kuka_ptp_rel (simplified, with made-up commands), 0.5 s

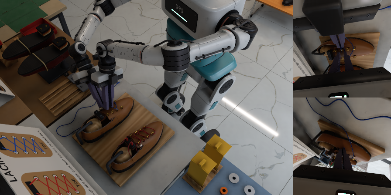R joints 66 28 -72 72 109 -54 96, 573 12 98, 9 78 -62, -92 -18 -36, 4. L joints 104 2 -115 76 87 -81 -3, 556 48 120, 30 29 -91, -92 -18 -36, 15. Torso joints 359. Base. Camera 737 679 1071, -29 -49 -82, -82 57 -4

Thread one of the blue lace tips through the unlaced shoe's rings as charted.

R: PTP_REL {A1 0.10, A2 -0.19, A3 -0.22, A4 0.64, A5 -0.49, A6 0.40, A7 0.94}
R: GRIP(0.4)
L: PTP_REL {A1 -0.39, A2 -0.24, A3 -0.10, A4 -0.56, A5 -0.19, A6 0.19, A7 -0.17}
L: GRIP(0.0)
